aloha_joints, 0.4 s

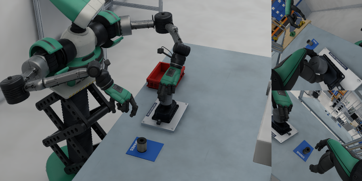R joints 112 70 -85 111 -91 70 -160, 518 -238 197, -1 0 -100, 92 39 -1, 60, tips 15 9 124, 24 84 125, 6 84 125, -10 40 66, -21 39 60. L joints 107 40 -94 88 120 -64 -46, 529 66 116, 0 2 -100, -5 100 2, 63, tips 15 -8 125, 24 -86 126, 6 -86 126, -10 -40 66, -21 -39 60. Torso joints 217. Base. Camera 1356 -1236 1151, -51 66 -55, 80 60 -2
[1.860, 0.706, -1.640, 1.534, 2.102, -1.118, -0.798, 0.66, 0.015, -0.008, 0.125, 0.024, -0.086, 0.126, 0.006, -0.086, 0.126, -0.010, -0.040, 0.066, -0.021, -0.039, 0.060, 1.959, 1.228, -1.484, 1.944, -1.595, 1.220, -2.787, 0.62, 0.015, 0.009, 0.124, 0.024, 0.084, 0.125, 0.006, 0.084, 0.125, -0.010, 0.040, 0.066, -0.021, 0.039, 0.060, 0.217, 0.000, 0.000, 0.000]

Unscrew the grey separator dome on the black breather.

[1.788, 0.471, -1.558, 1.158, 2.240, -1.564, -1.469, 0.66, 0.015, -0.007, 0.125, 0.024, -0.086, 0.126, 0.006, -0.087, 0.126, -0.010, -0.040, 0.066, -0.021, -0.039, 0.060, 1.956, 1.228, -1.486, 1.945, -1.597, 1.218, -2.787, 0.62, 0.015, 0.010, 0.124, 0.024, 0.084, 0.125, 0.006, 0.084, 0.125, -0.010, 0.040, 0.067, -0.021, 0.039, 0.060, 0.219, 0.000, 0.000, 0.000]
